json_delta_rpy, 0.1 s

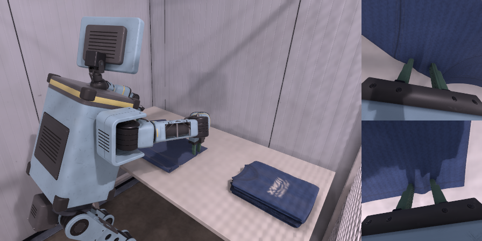R 606 -166 815, 0 -1 -100, 100 2 0, 38. L 604 457 814, 0 0 -100, -100 0 0, 39. Base. Camera -365 -880 1560, 69 60 -41, 67 -74 2

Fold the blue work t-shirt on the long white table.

{"right": {"position": {"x": -1.3, "y": 0.3, "z": 0.0}, "rotation": {"roll": 0.1, "pitch": -0.2, "yaw": 0.0}, "grip": 0.32}, "left": {"position": {"x": -1.3, "y": -0.4, "z": 0.0}, "rotation": {"roll": 0.0, "pitch": -0.2, "yaw": 0.0}, "grip": 0.33}}
